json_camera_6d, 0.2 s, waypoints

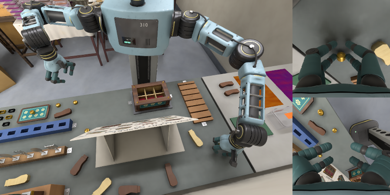R -403 -95 688, 1 57 82, 41 -75 52, 35, tips 19 -25 110, 19 26 110, -19 26 110, -19 -26 110. L 350 241 643, 2 54 84, -94 -27 20, 17, tips 19 17 131, 19 -17 131, -19 -18 132, -19 18 132. Base. Camera 691, -1 -57 -82
{"right": {"position": [-0.403, -0.095, 0.688], "rotation": [-0.913, -0.332, 0.237, 0.408, -0.750, 0.521], "gripper": 0.035, "thumb": [0.019, -0.025, 0.110], "index": [0.019, 0.026, 0.110], "middle": [-0.019, 0.026, 0.110], "ring": [-0.019, -0.026, 0.110]}, "left": {"position": [0.350, 0.241, 0.643], "rotation": [-0.337, 0.797, -0.502, -0.941, -0.273, 0.198], "gripper": 0.017, "thumb": [0.019, 0.017, 0.131], "index": [0.019, -0.017, 0.131], "middle": [-0.019, -0.018, 0.132], "ring": [-0.019, 0.018, 0.132]}, "base": [0.000, 0.000, 0.000]}

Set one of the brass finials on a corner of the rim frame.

{"right": {"position": [-0.403, -0.095, 0.688], "rotation": [-0.913, -0.331, 0.238, 0.408, -0.750, 0.521], "gripper": 0.035, "thumb": [0.019, -0.025, 0.110], "index": [0.019, 0.026, 0.109], "middle": [-0.019, 0.026, 0.110], "ring": [-0.019, -0.026, 0.110]}, "left": {"position": [0.350, 0.239, 0.641], "rotation": [-0.337, 0.797, -0.501, -0.941, -0.273, 0.198], "gripper": 0.017, "thumb": [0.019, 0.017, 0.132], "index": [0.019, -0.017, 0.131], "middle": [-0.019, -0.015, 0.131], "ring": [-0.019, 0.015, 0.131]}, "base": [0.000, 0.000, 0.000]}
